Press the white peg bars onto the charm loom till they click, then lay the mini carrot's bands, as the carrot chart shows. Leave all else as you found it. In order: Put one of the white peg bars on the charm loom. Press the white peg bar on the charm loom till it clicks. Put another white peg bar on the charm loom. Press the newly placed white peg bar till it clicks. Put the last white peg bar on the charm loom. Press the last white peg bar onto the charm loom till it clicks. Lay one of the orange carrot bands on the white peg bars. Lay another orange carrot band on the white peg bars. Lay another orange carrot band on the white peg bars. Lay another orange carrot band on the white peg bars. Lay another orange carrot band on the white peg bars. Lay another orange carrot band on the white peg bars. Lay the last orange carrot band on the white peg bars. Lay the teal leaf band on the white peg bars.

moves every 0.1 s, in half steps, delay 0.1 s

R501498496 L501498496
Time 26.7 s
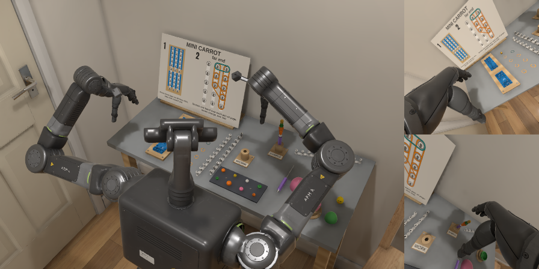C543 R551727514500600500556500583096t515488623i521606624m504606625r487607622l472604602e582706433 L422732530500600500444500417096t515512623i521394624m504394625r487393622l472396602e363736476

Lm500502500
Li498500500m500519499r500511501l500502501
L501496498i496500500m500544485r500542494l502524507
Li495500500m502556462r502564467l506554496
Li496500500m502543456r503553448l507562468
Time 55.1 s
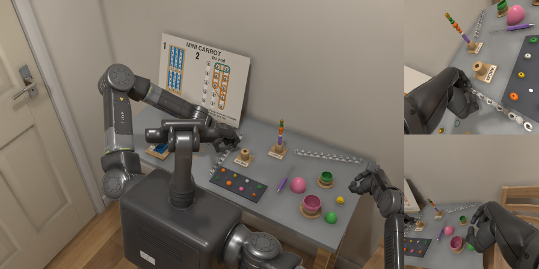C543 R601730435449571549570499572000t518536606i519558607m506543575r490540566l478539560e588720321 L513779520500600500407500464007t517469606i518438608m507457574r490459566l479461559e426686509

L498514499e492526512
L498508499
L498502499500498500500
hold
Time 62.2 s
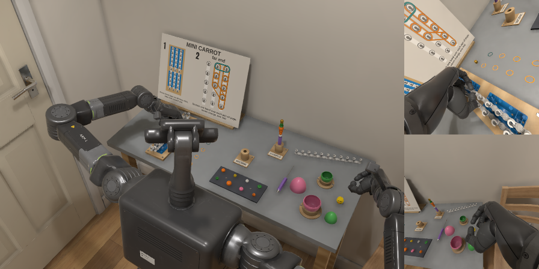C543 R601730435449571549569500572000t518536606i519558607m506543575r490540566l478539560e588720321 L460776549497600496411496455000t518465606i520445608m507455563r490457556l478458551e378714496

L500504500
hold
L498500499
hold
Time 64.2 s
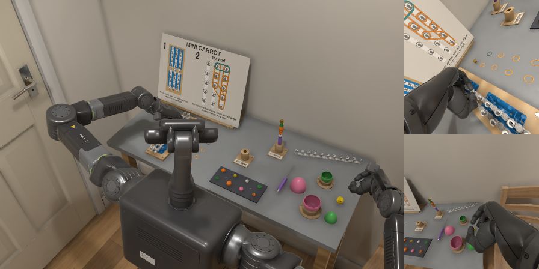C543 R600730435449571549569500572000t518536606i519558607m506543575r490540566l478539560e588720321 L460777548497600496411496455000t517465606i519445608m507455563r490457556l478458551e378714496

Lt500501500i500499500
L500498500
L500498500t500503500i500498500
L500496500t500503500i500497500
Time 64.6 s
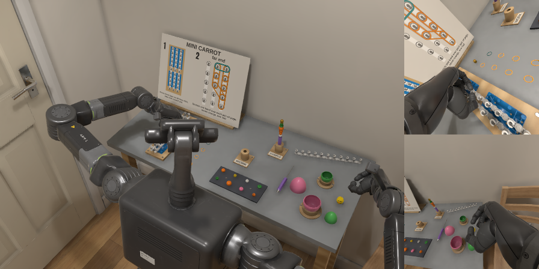C543 R601730435449571549569500572000t518536606i519558607m506543575r490540566l478539560e588720321 L460777548497600496411495455001t517466606i519444608m507455563r490457556l478458551e378714496

L500492500t500503500i499494500m500501504r500501502l500501501
L500488500t500500501m500502507r500500504l500500503
Lt500499500m500502508r500501504l500501504
Lm499500506r500503505l501503504
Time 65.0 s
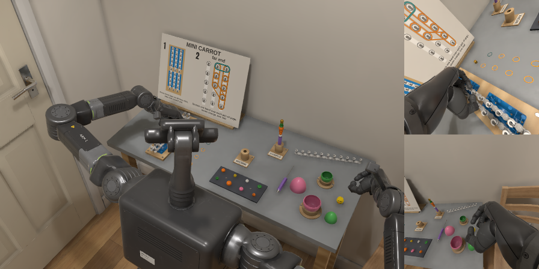C543 R601730435449571549569500572000t518536606i519558607m506543575r490540566l478539560e588720321 L460776548497600496411495455006t517469607i518439608m507457568r490457559l478459553e378714496

Lm499499505r500503504l501502505
Lr500502504
Lm500500502
Lt500495500i500505500r500499503l500500502
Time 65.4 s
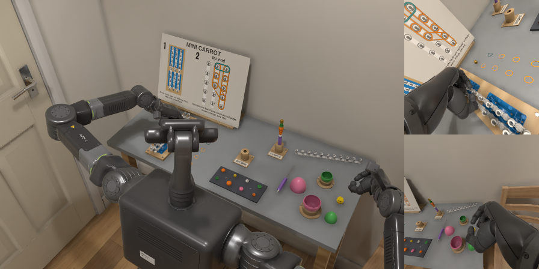C543 R601730435449571549569500572000t518536606i519558607m506543575r490540566l478539560e588720321 L460776548497600496411496455006t517468606i518438608m506456574r490460564l479461558e378714496

hold
Li500505500
Li500505500
Li500505500
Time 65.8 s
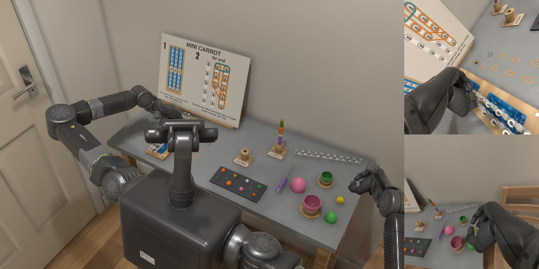C543 R601730435449571549569500572000t518536606i519558607m506543575r490540566l478539560e588720321 L460776548497600496411496455000t517463606i518442608m506457574r490459566l478461560e378714496

Lt500499500i500505500
Lt500498500i500504499
Lt500497500
Lt500496500
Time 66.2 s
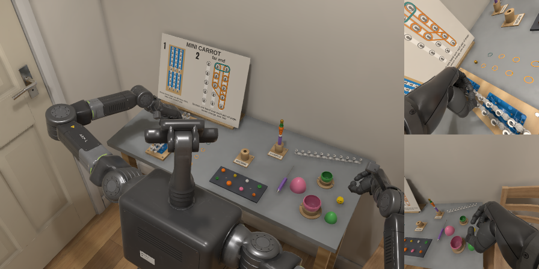C543 R601730435449571549569500572000t518536606i519558607m506543575r490540566l478539560e588720321 L460776548497600496411496455000t517462606i519447608m506457574r490459566l478461560e378714496

Lt500496500i500502500
Lt500500499i500501499
L498500499t501499498i501503498m500500499r500500498l501500498
L500504500t501498498i501504498m500500497r500500497l501500497
L500506500
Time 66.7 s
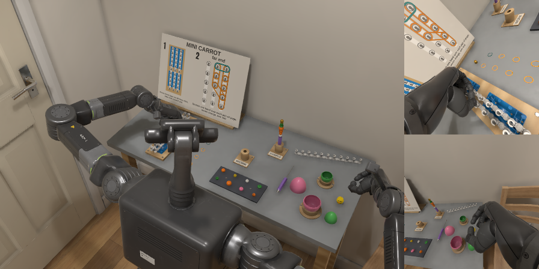C543 R601730435449571549569500572000t518536606i519558607m506543575r490540566l478539560e588720321 L460776548497600496411496455000t517460606i519448607m506457573r490459565l479461559e378714496

L500508500m500500497r500500497l500500498
L498512499m500500497l500499498
L498516499r500499498
L496520499t501495498i501504498
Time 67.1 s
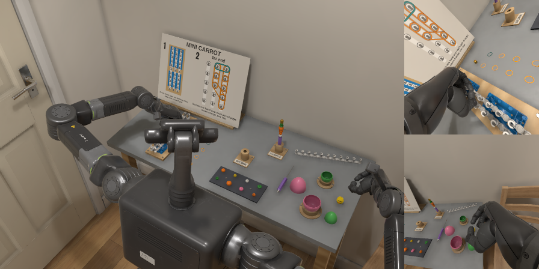C543 R601730435449571549569500572000t518536606i519558607m506543575r490540566l478539560e588720321 L461777548498600496411496455000t518460605i520449607m506457569r490460562l479460556e378713496

L496520499t501492497i501507497m500499498r500499498l500499498
L496520499m500500497r500500497
Ll500499498
Lm500500497r500499497l500499498
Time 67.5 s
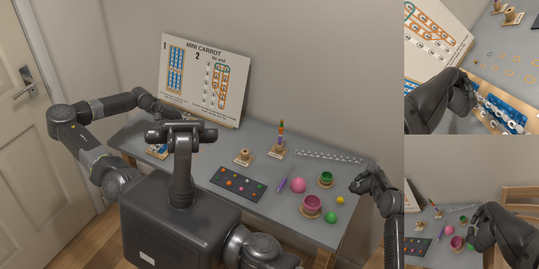C543 R600730434449571549569499572000t518536606i519558607m506543575r490540566l478539560e588720321 L461777548498600497411497455000t518460605i520450606m506456567r490459559l478459554e378714496

Ll500499498
R500500506t500497500i500503500 L496516499m500499498
R500508521495504496500t500495500i499505500 L496506499m500499498r499499498l500500499
R503520542490508493500 L496492499l500500499
R503534565482512489500 L498478499
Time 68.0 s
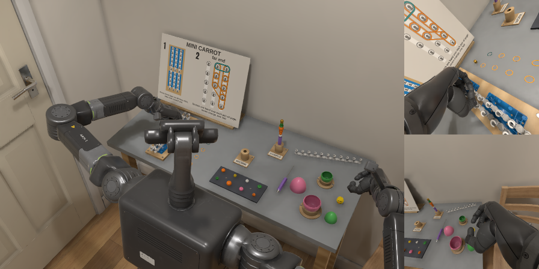C543 R601731437451572549571500571005t518533606i518561607m506543575r490540566l478539560e589721322 L460777548497600496411496455000t518460606i520450607m506455563r490457556l478458552e378714496

R505544580477514485500 L501462498498498501500t501492496
R505550588473516484500 L505454495491496502500
R507552593474518482500 L509456490485494502500
R506554597472520482500e551536645 L514460485477488502500
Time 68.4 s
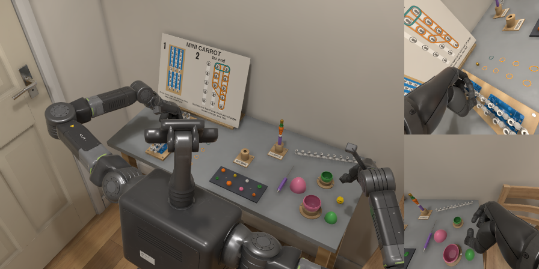C543 R602741452462583540577504564007t518531606i518563607m506543574r490540566l478539560e601727339 L461770548497600492412493454000t517460606i520450607m506455563r490457556l478458551e378712496

R506554599472520480500e537526649 L517462482470486504500e527472516
R506554597472518480500 L518464480465484505500e532472519
R506556597472518480500 L519464478463484504500e533472517
R506556597472518480500 L519462478464484502500t501497498i500502498m500499498r500499498l500499499
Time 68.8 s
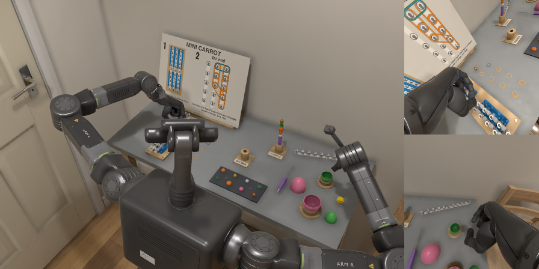C543 R605753471478594527585505552007t518531606i518563608m506543574r490540566l478539560e609733368 L464763544496596471417481448000t517460606i520450607m506455563r490457556l478458551e383707498

R506556597472518480500 L519464478466484503500t500498499i499501499m500500501r500500501l501500500
R506556597472518480500 L519466478466484503500t500499499m500501503r500501502l501501502
R506558597472518482500 L519466478468484504500i500501499m500501505r500501504l501502503
R507554593476516483500 L514472481472486503500r500501503l501502503
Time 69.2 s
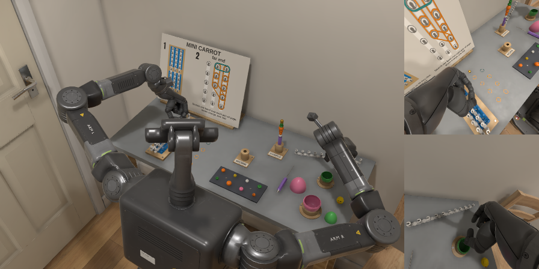C543 R606764491492599511591503541007t518531606i518563607m506543574r490540566l478539560e606735397 L468756539498586449424466445000t517460606i519449608m506456564r490458557l478458552e389701501

R507546587483512487500e449496610 L511478484479490502500m500500503r500500502
R507536571490506491500 L505486489487494503500r500500502
R508524552 Lr500500501l500500501
R507512529
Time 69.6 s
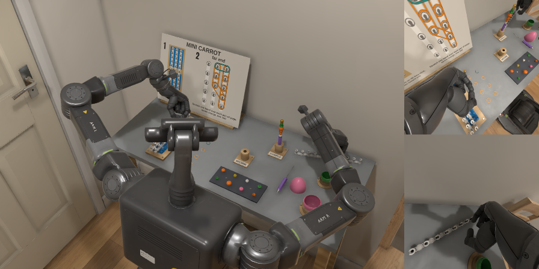C543 R608773507500600500594500534007t518531606i518563607m506543574r490540566l478539560e597735418 L470752536501579438428458445000t517460606i520449607m506456567r490458560l479460554e392699502

hold
hold
hold
hold
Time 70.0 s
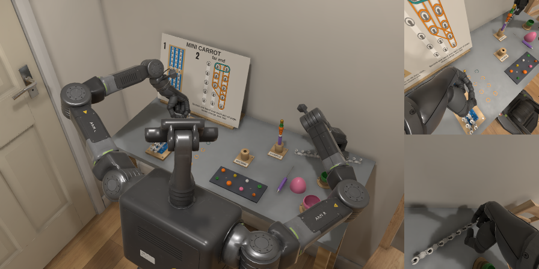C543 R608774510500600500594500534007t518531606i518563607m506543574r490540566l478539560e594735422 L470752536501579438428458445000t517460606i520449607m506456568r490458560l478460555e392698502

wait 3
R502498494 L502498494
hold
hold
R501498498
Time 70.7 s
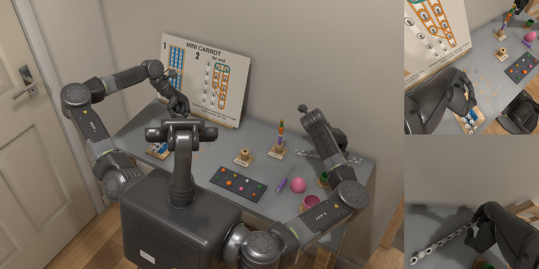C543 R609774509501600500594500534007t518531606i518563607m506543574r490540566l478539560e595735421 L470752536501579438428458445000t517460606i520449607m506456568r490458560l478460555e392698502

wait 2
R501514498
R501528496
R501534496
R501524496
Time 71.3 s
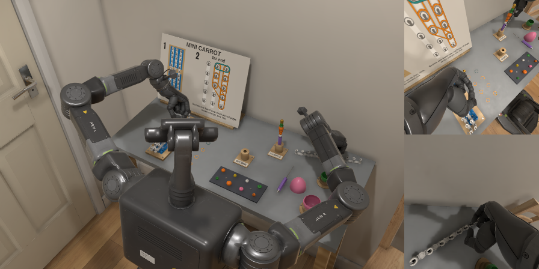C543 R609778509500600500594500534007t518531606i518563607m506543574r490540566l478539560e594737421 L470752536501579438428458445000t517460606i520449607m506456568r490458560l478460555e392698502

R501518498
R501514498
R501510498
hold
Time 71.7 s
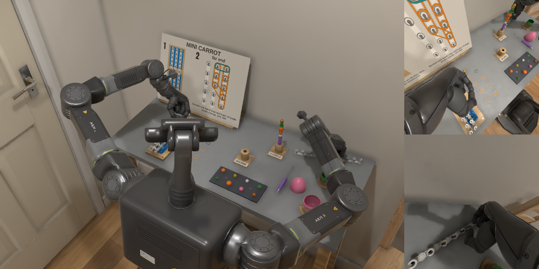C543 R609782509500600500594500534007t518531606i518563608m506543574r490540566l478539560e594739421 L470752536501579438428458445000t517460606i520449607m506456568r490458560l478460555e392698502

hold
hold
Rt500505500i501495500
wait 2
Ri500495500
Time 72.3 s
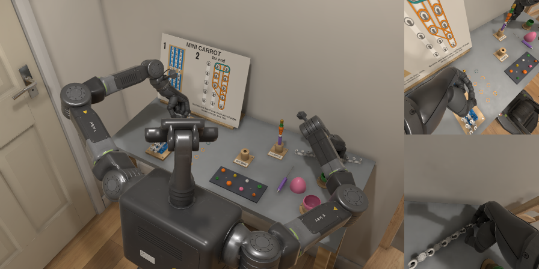C543 R609782509500600500594500534002t518534606i518560608m506543574r490540566l478539560e594740421 L470752536501579438428458445000t517460606i520449607m506456568r490458560l478460555e392698502

Rt500501500i500495500
Rt500501500i500498500
Rt500500499i500499499m500500499r500500499l501500499
Rt500502498i500498498m500500498r500500497l501500498
Rm500500497l501500497
Rt501504498i501496498m500500497r500500497
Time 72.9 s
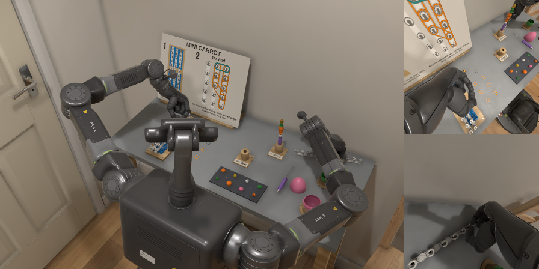C543 R609782509501600500594500534000t518535606i519556608m506543573r490540565l479539559e594739421 L470752536501579438428458445000t517460606i520449607m506456568r490458560l478460555e392698502

Ri501495498m500500497r500500497l500500498
Rt501505498m500500497r500500497l500500498
Ri501494498m500500497r500500497l500500498
Rt500507497i501494497m500500497l501501498
Ri501493497m500500497r500501498l501501498
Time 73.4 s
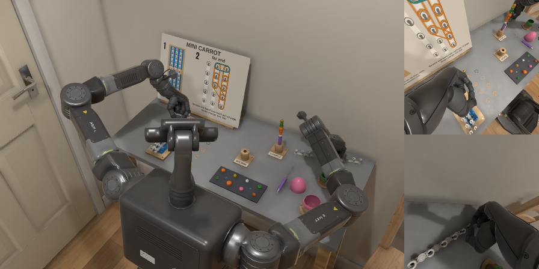C543 R609782509501600500594500534000t518535606i519556608m506543569r490540561l479539555e594739421 L470752536501579438428458445000t517460606i520449607m506456568r490458560l478460555e392698502

Rt500509496i501492496m500500497r500501498l500501498
hold
Rt501509496m500501498r500501498l500501498
hold
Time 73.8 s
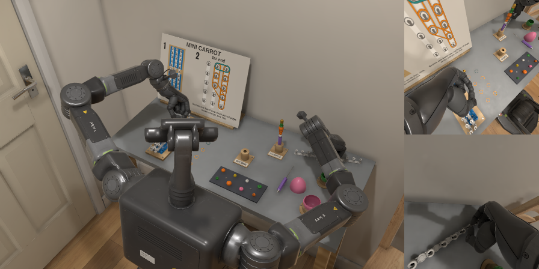C543 R609782509501600500594499534000t517535607i519556608m506543565r490541558l479540553e594739421 L470752536501579438428458445000t517460606i520449607m506456568r490458560l478460555e392698502

R501496496
R501482496m500501498r499501498l500501499
R499464496
R494446490
R491438481e508468492
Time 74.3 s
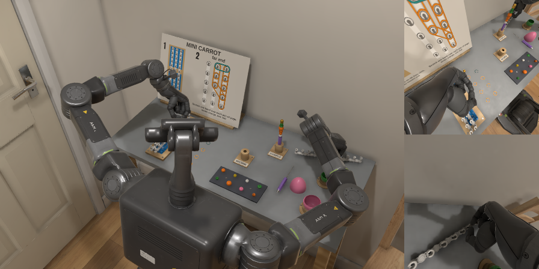C543 R609779509501600500594500534000t517535607i519556608m506545563r490542556l478542551e594738421 L470752536501579438428458445000t517460606i520449607m506456568r490458560l478460555e392698502

R481426466500498500500
R470422450500492500500
R452438435499480502500
R440460425499468502500
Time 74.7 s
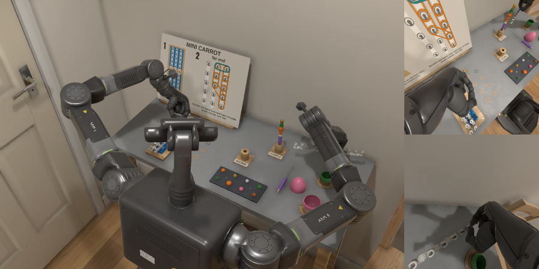C543 R605766503501600500593499536000t517535607i519556608m506545562r490542556l478542551e598732417 L470752536501579438428458445000t517460606i520449607m506456568r490458560l478460555e392698502

R433480421499462502500e534500431
R432488425500458500500e529500433
R431492433498458501500e522502442
R430492445498458501500e515502454
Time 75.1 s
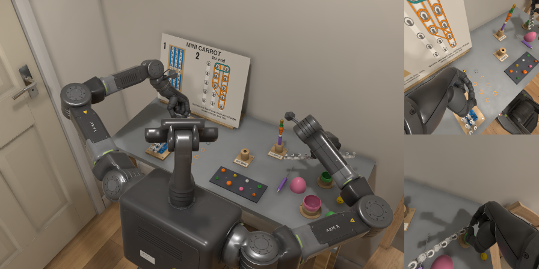C543 R592760489501600501582499557000t517535607i519556608m506545562r490542556l478542551e604732404 L470752536501579438428458445000t517460606i520449607m506456568r490458560l478460555e392699502

R432496462499458502500
R432498477499458502500
R434498490499458502500
R436498499499458502500
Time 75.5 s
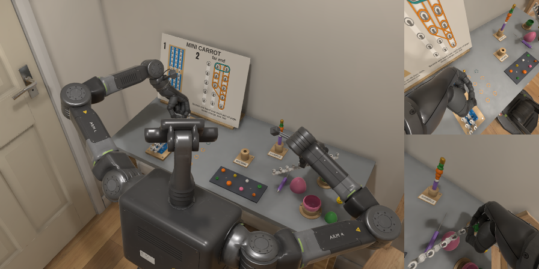C543 R579759481501600501562499578000t517535607i519556608m506545562r490542556l478542551e606732397 L470752536501579438428458445000t517460606i520449607m506456568r490458560l478460555e392698502

R437500503500458500500
R436500505500458500500
R436498505500460500500
R436498505499460502500
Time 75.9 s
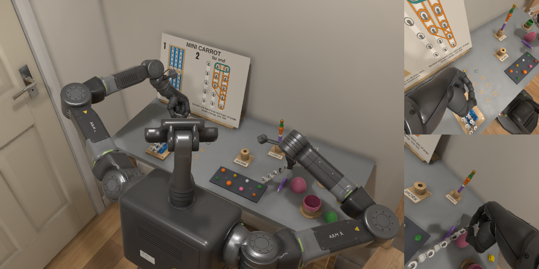C543 R566760481501600500537500593000t517535607i519556608m506545562r490542556l478542551e605733399 L470752536501579438428458445000t517460606i520449607m506456568r490458560l478460555e392698502

R434498507499460502500
R429498509499460502500
R415498522502464501500e479498552
R404500538502472501500e467496574
